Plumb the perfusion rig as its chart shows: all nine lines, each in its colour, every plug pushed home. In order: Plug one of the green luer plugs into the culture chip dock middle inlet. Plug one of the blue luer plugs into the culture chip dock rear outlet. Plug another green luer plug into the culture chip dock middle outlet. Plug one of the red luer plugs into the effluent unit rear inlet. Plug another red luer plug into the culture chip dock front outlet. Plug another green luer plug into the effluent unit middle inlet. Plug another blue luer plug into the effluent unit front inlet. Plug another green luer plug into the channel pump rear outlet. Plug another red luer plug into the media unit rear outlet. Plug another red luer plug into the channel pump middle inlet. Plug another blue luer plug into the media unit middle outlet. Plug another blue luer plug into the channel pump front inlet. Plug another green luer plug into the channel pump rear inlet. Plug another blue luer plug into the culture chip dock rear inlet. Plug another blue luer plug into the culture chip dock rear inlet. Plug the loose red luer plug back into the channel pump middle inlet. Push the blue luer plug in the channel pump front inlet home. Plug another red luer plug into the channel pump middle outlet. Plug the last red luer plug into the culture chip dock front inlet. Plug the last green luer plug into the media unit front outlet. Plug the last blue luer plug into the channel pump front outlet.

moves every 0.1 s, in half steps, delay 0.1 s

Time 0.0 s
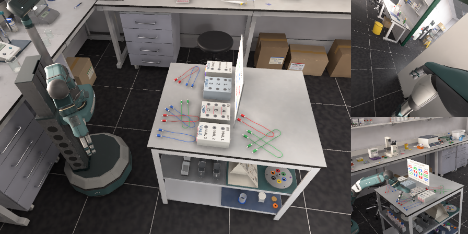C549 R401701397500600500548500412096t515488623i521606624m504606625e345688491

hold
R500498500
R500492500e500492500
R500484500e500482500
R500476500e499474501
R500468500e500468500
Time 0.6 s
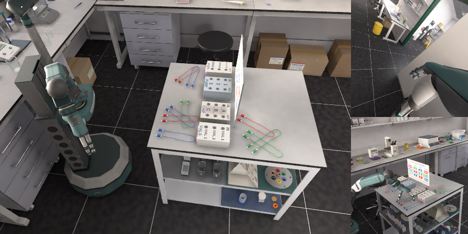C549 R401700397500600500548500412096t515488623i521606624m504606625e345686491

R500462500e500460500
R500454500e501458499
R500448500e503460494
R500444500e504462493
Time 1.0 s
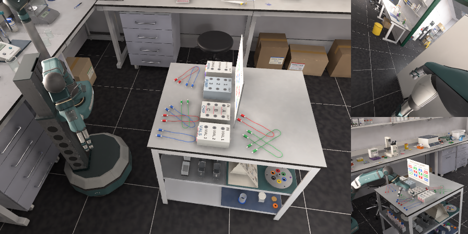C549 R401692397500600500548500412096t515488623i521606624m504606625e345679491

R500452500e503458497
R500456500e500456500
R500456500e500456500
R500454500e500456500
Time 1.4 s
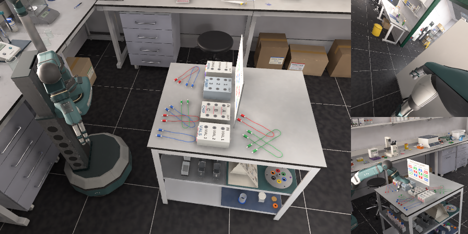C549 R400681397500600500548500412096t515488623i521606624m504606625e346670490

R500456500e500456500
R500458500e499456501
R500456500e500456500
R500458500e499454501
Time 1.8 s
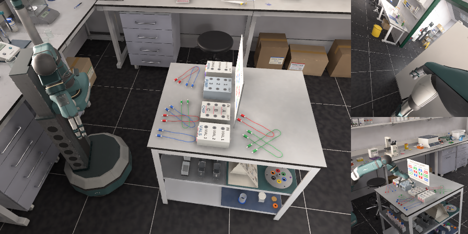C549 R400672397500600500548500412096t515488623i521606624m504606625e346661490

R500456500e500456500
R501456501e500456500
R501454501e501458499
R500456500e500458500
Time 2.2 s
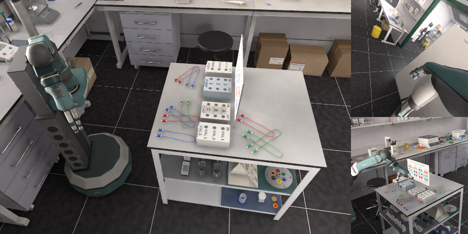C549 R401663397500600500548500412096t515488623i521606624m504606625e346652490

R500458500e499456501
R500458500e500456500
R500456500e500456500
R500456500e500456500
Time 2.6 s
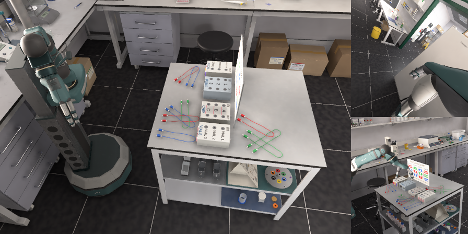C549 R401654397500600500548500412096t515488623i521606624m504606625e346643490

R500458500e499454501
R500458500e499454501
R500456500e500456500
R500456500e500456500
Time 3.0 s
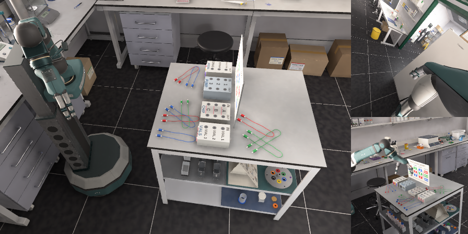C549 R401645397500600500548500412096t515488623i521606624m504606625e346634490

R500454500e500456500
R500454500e500456500
R500456500e500456500
R500458500e499456501
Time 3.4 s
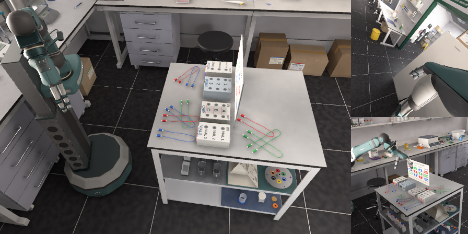C549 R401635397500600500548500412096t515488623i521606624m504606625e346624490

R500458500e499456501
R500456500e499456501
R500458500e499454501
R500462500e497452506
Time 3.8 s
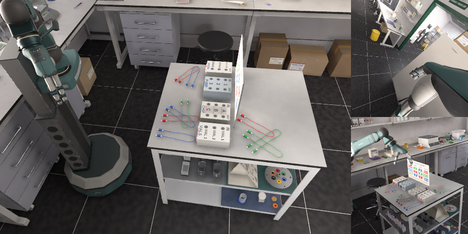C549 R401626397500600500548500412096t515488623i521606624m504606625e346615490

R500470500e496452507
R499476501e497466506
R500484500e499482501
R500492500
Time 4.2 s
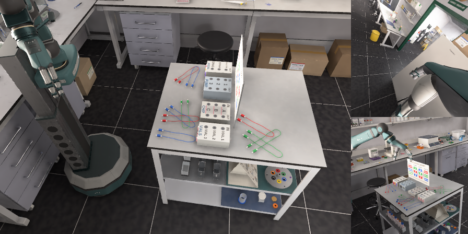C549 R401620397500600500548500412096t515488623i521606624m504606625e345606491

hold
hold
Rm500499500
Ri498500500m500488501
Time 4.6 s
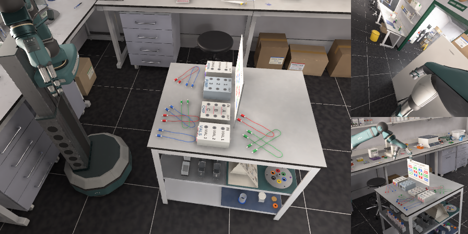C549 R401619397500600500548500412096t515488623i521606624m504606625e345605491

Ri496500500m500457488
Ri495500500m501443464
Rm502458455
Ri498500500m502482467
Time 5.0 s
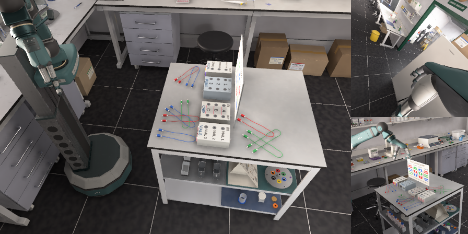C549 R401619397500600500548500412076t515488623i517605624m505553601e345605491

hold
Rm500498493
Rm500499495
R506504503t500510501i500490501m500500497
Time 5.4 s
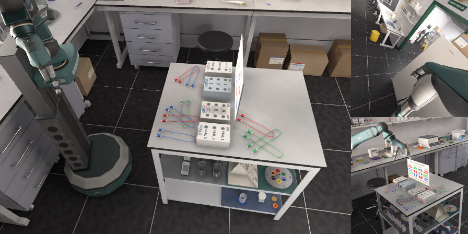C549 R401619397500600500548500412072t515488623i516605624m506544576e345605491

R518512507501498499500t500512501i500489501
R538522513501496499500t500513500i500487499
R563538519501494496500t500510496i500487489
R582550526501492496500t500511490i500485483
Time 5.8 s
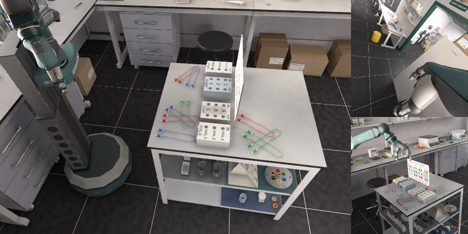C549 R406622399501600501549500413050t515502624i516590624m506544575e346605492

R592556534503492494500t501512484i501489486
R591558539503490494500t501510486i501490493
R590560544503490494500t501512492i501491498
R587560549503490494500t500510497i500494499
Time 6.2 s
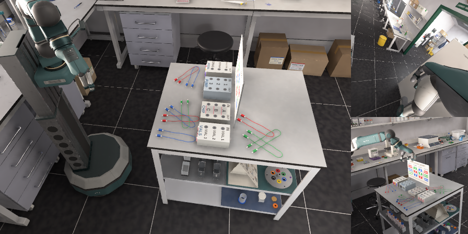C549 R426636407504600503556500417025t517518607i517572608m506544575e352606495

R587560555503492494500t499501499i500497499
R583560559503492494500t500503499i501493498m500500498
R580560562503492494500t501500500i500499500m500500499
R576560566503492494500t501502500m500500501
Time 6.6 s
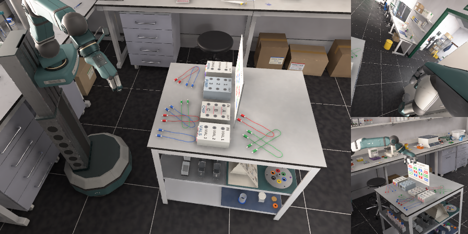C549 R441647417507600506560500420017t516523606i518566606m506544573e355606498

R573560572503490494500t500503499i500499500m500500501
R568560576504490496500t500502500i500501501
R564562577504492496500
R561562580506492494500
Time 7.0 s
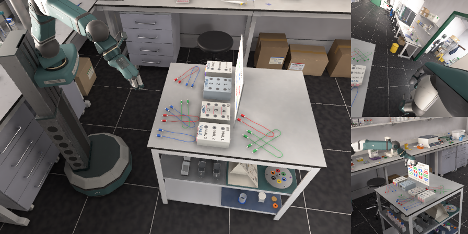C549 R457661434510599509566500425015t517525606i517568608m506544574e361606503

R556560583504492496500
R550560588504490496500
R546560590504490496500
R543560592504492496500
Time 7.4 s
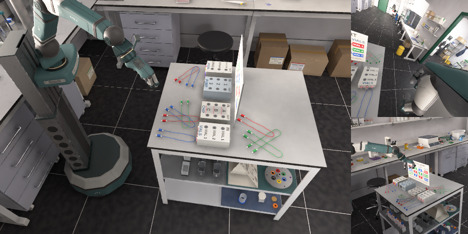C549 R467673449512598513570500429015t517525606i517568608m506544574e363606506

R538558594506492494500
R533558597504492496500
R527558599506490497500
R523558601506490497500
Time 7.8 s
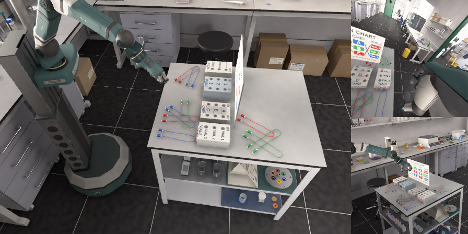C549 R474685468514598517575501433015t517525606i517568608m506544574e366606511

R517558601506492497500
R510556602506492497500
R506554603506490497500
R502554605506490497500
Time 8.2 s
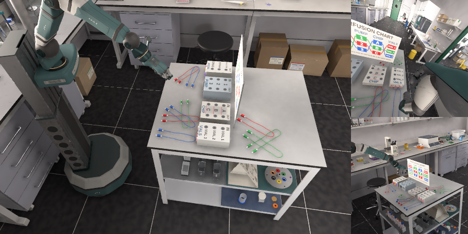C549 R477697489515597522579502439015t517525606i517568608m506544574e369607516

R496554605506490497500
R490554605506490497500
R485552604507490499500
R479552604507492499500
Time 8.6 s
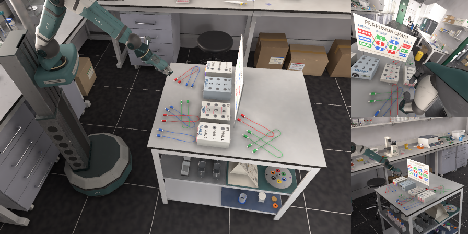C549 R475708510515595526583503445015t517525606i517568608m506544574e371607522

R473550604507490499500
R466548603507490499500
R461546600507490499500
R455546600507490499500
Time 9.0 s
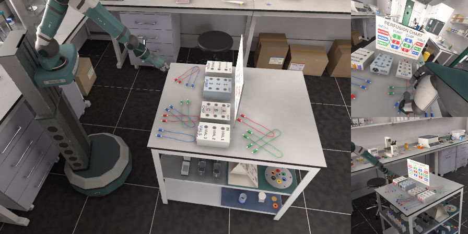C549 R469719531514594532587504451016t517525606i517568608m506544574e372607528

R449546597508490500500
R444544594508490500500
R438540591508490500500
R432538588508488500500
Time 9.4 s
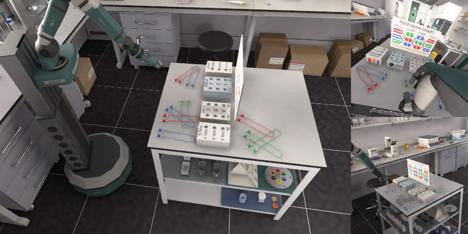C549 R458728550512592538590506457016t517525606i517568608m506544574e373608535

R427536585507488502500
R425536581507488502500
R423532575508490500500
R430526563507490502500
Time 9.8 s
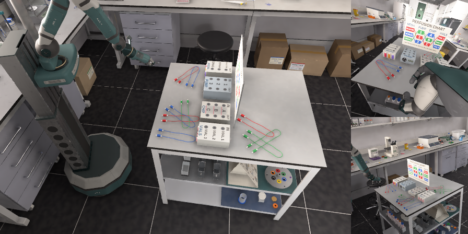C549 R443735567508590543593508465016t517525606i517568608m506544574e372608542

R449518547504492501500
R470510529
R486504514503498500500
hold
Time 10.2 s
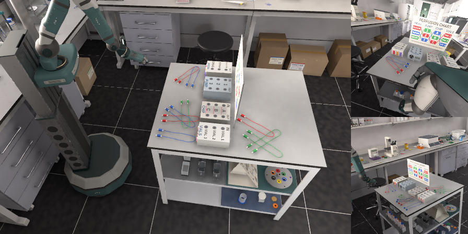C549 R433739574506589546595510470016t517525606i517568608m506544574e372608547

hold
hold
B500500499
B501500494
B502500487
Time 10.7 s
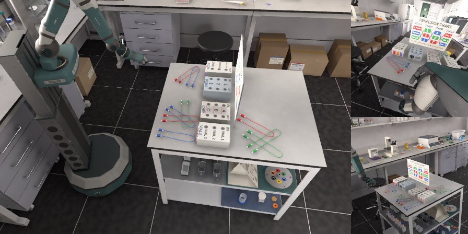C549 R433738574506588546595509469016t517525606i517568608m506544574e372608547

B504500479
B505500472
R501500499 B506500465
B507500458
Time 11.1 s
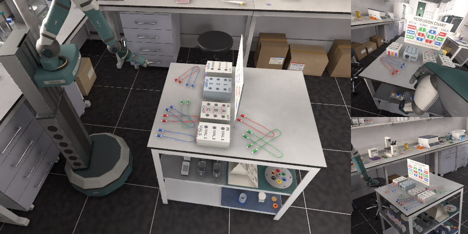C549 R437739567509589546593509464016t517525606i517568608m506544574e374608544

B508500452
R501500499 B509500446
B511499440
R500500497 B512499434
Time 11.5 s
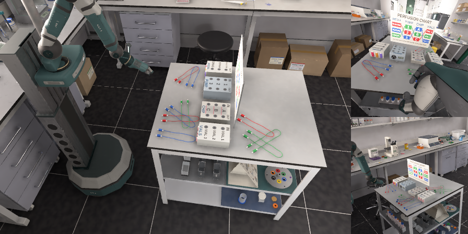C549 R445738548515589544586509451016t517525606i517568608m506544574e378608535

B512499430
B512499426
B513499422
B514499419
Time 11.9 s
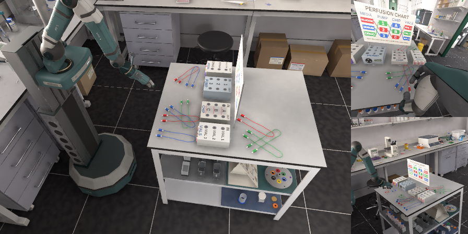C549 R450738519524589540574509434016t517525606i517568608m506544574e383608521

B515499416
B515499414
B515499413
R499500499 B515499412
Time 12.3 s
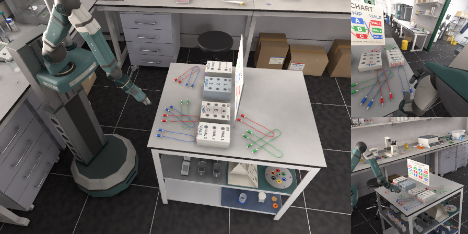C549 R450739485533589533556509418016t517525606i517568608m506544574e385608503

R499500499500502500500 B516499412
B516499412
R499500499500500500500 B515499413
B514499415
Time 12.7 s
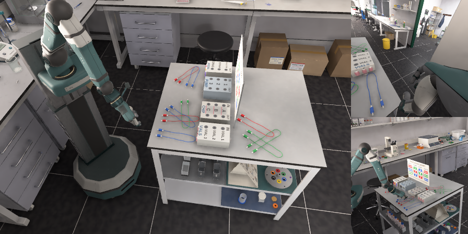C549 R440739450540588523533510406016t517525606i517568608m506544574e382608485

B514499418
B514499421
B513499424
B512499428
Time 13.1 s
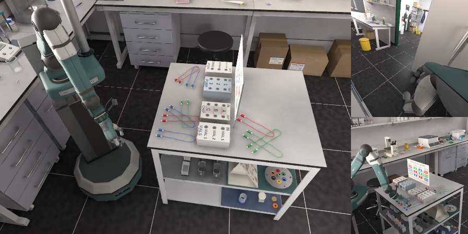C549 R423739422545589513510510401016t517525606i517568608m506544574e375608469

B512499433
R500498500 B511499439
B510499445
R500500500 B508499450
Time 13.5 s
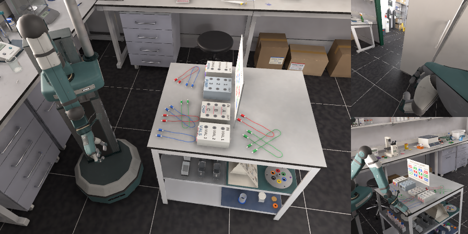C549 R405739402546588504491510401016t517525606i517568608m506544574e366608457

B507499457
B506499463
R501500501 B506499470
B504499478
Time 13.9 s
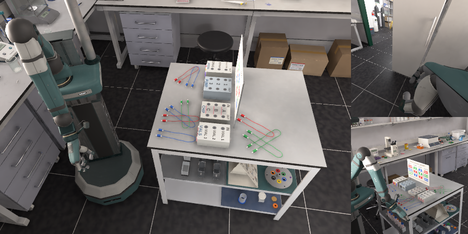C549 R392739392547588499479510403016t517525606i517568608m506544574e359608450

B503500485
R501498501 B501500492
B503500497
R500500500 B509500500
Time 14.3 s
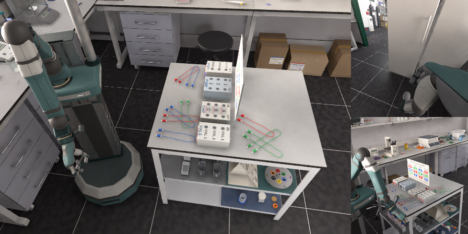C549 R388738389547588497476510404016t517525606i517568608m506544574e356608448

B518500501
B527500502
B535500502
B543500502
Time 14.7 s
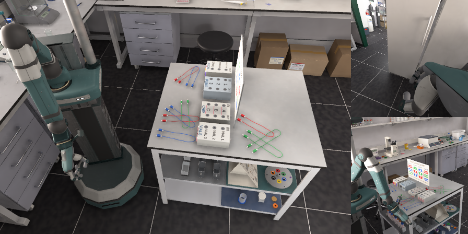C549 R389738380547588497475510404016t517525606i517568608m506544574e357608441

B551500502
B557500502
B563500501
B567500501
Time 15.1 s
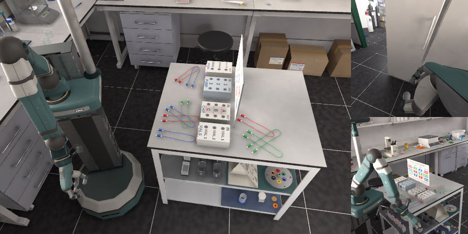C549 R394739359547588497476510403016t517525606i517568608m506544574e361608421

B570500500
B572500500
B574500500
B573500501
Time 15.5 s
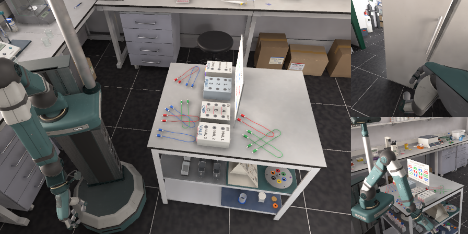C549 R399738330547588497476510403016t517525606i517568608m506544574e367608393

B571500500
B569500500
B565500500
B560500501
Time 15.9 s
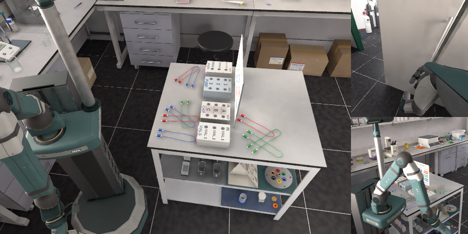C549 R405739301547588497476510403016t517525606i517568608m506544574e373608364

B554500500
B548500500
B540500500
B531500500
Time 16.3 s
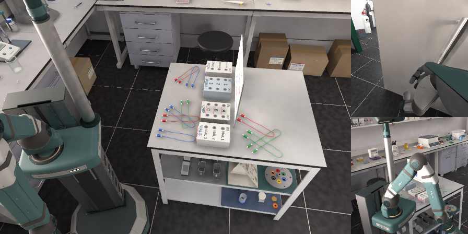C549 R409739280547588497476510403016t517525606i517568608m506544574e377608341

R500498503500500500500 B522500500
B514500500
hold
B503500502
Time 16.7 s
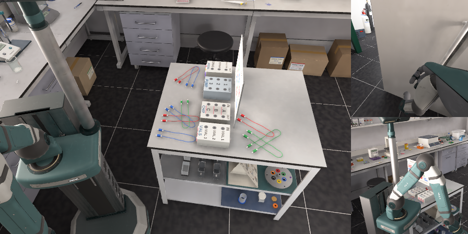C549 R411739271547588498476510403016t517525606i517568608m506544574e379608331

B505500507
B509500513
B513500519
B517500524
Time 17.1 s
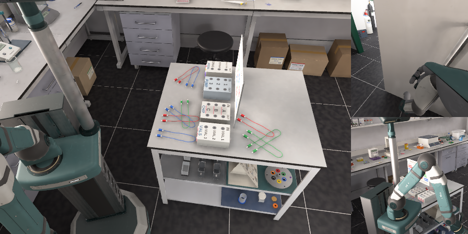C549 R415738271547588499479510403016t517525606i517568608m506544574e381608329

B520500530
B523501536
B527501541
R503500500 B530501544
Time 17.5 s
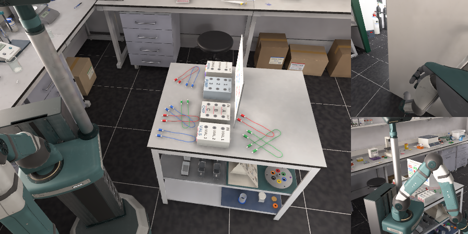C549 R428738268547588503488510401016t517525606i517568608m506544574e388608324

B533501548
B537502554
B540502558
B543503562
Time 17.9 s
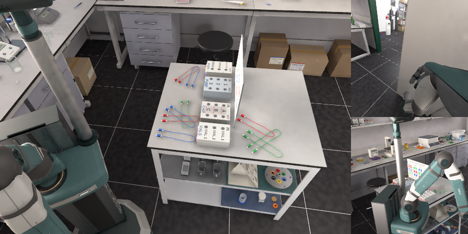C549 R452738265546588511504510401016t517525606i517568608m506544574e405608313

B545503565
B547503569
B549503571
R501500501 B552504575
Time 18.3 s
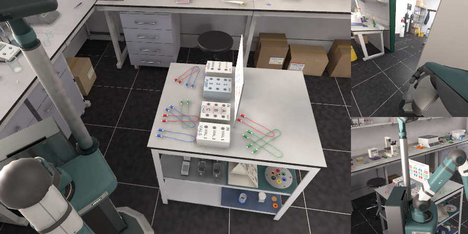C549 R477738267543588518521510403016t517525606i517568608m506544574e420608307

B554504578
B556504580
B558505582
B559505585
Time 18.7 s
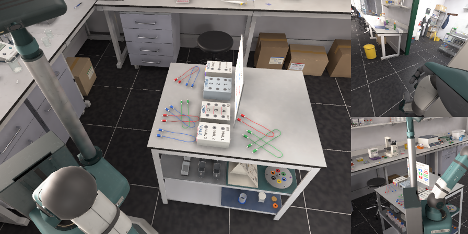C549 R510738275538588528542510410016t517525606i517568608m506544574e444608302

B560505585
B560505585
B561505587
B562506589
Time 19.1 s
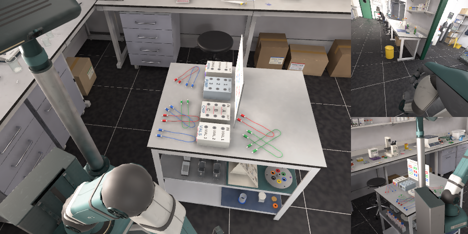C549 R542738293530588536564510424016t517525606i517568608m506544574e472608302

B562506589
B562506589
B562506587
R499500501 B562506587
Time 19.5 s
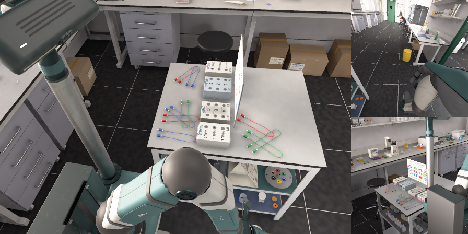C549 R570738321519588543582510443016t517525606i517568608m506544574e500608311

B561505586
B560505585
B560505585
B559505584
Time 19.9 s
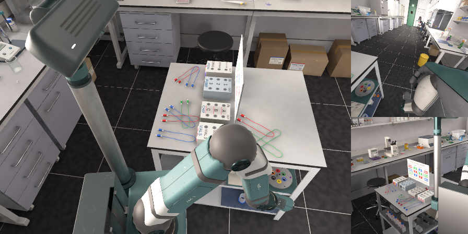C549 R590738353508588546593510466016t517525606i517568608m506544574e525608325

B557505582
B555505579
B553505576
B551505573
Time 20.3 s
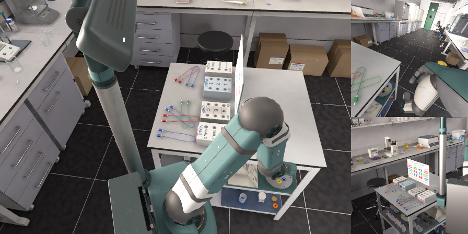C549 R600738387496588547599510489016t517525606i517568608m506544574e544608345

B549504569
B547504564
R500500500 B545504561
B542503557
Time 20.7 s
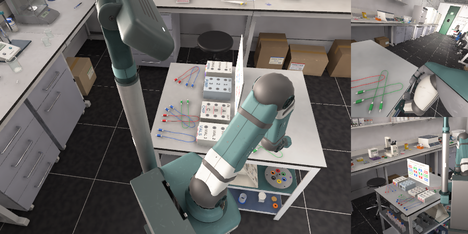C549 R602739418486588545599510510016t517525606i517568608m506544574e556608365

B539503551
B536502547
B533502542
B529502537
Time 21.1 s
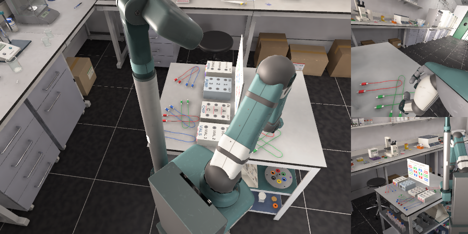C549 R600739442479588542596510526016t517525606i517568608m506544574e563608383

B526501533
R500498497 B523501527
B520501524
B516501520
